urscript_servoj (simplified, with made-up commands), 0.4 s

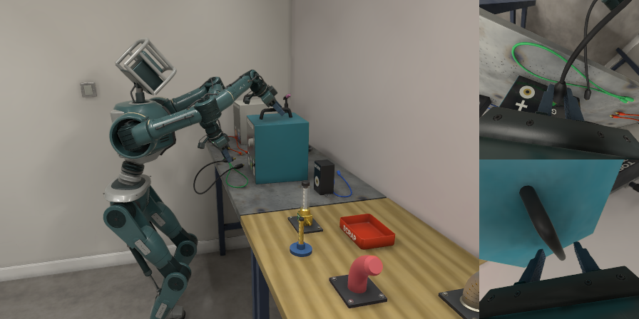R joints 107 3 -81 60 76 -69 58, 641 73 1190, 63 30 -71, -14 95 27, 56. L joints 115 8 -109 113 87 -82 126, 397 13 980, 37 18 -91, -41 91 2, 20. Torso joints 381. Base. Camera 502 -1585 1487, -3 95 -30, 100 2 -3
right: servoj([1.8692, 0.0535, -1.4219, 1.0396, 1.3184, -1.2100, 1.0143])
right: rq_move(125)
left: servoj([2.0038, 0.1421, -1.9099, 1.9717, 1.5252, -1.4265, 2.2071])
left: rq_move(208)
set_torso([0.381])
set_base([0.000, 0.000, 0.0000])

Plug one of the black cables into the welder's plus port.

left: servoj([1.9215, 0.0873, -1.9625, 1.8277, 1.4260, -1.2861, 1.9377])
left: rq_move(255)
